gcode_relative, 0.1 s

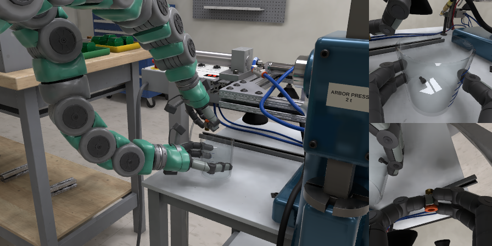R 883 45 89, 47 -4 -88, 23 97 8, 11, tips 0 -16 129, 12 11 130, -12 13 131. L 823 -36 42, 93 -30 -23, -31 -95 0, 74, tips 0 49 145, 12 -42 147, -12 -42 147. Camera 191 -585 445, 65 68 -35, 72 -69 0

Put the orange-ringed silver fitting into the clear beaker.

T1 G91 G1 X-14.8 Y-13.8 Z6.5 A0.8 B2.5 C3.2 S0.0
T2 G91 G1 X0.0 Y0.0 Z0.0 A0.0 B0.0 C0.0 S59.4
